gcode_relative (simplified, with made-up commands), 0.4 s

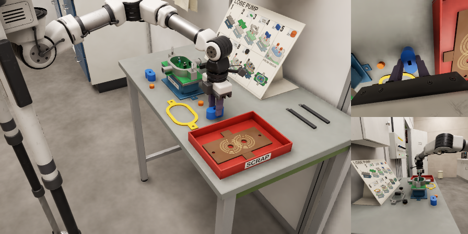R 629 -411 32, 0 0 -100, -34 -94 0, 33. Camera -76 -941 633, 56 58 -58, 70 -71 -3

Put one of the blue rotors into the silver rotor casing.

G91 G1 X4.8 Y17.3 Z71.0 A0.0 B0.0 C0.0 S0.4
